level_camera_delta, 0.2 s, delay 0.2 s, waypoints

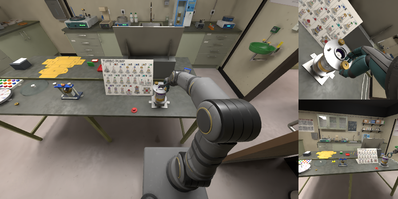R 120 484 507, 0 100 4, -10 -4 99, 33, tips 13 16 105, 20 62 105, 6 63 106. Base. Head 0 50. Camera 687, 0 77 64, 100 0 0

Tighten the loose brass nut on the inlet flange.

R499500501501450500499t500500500i500500500m500500500 B500499500 E503500
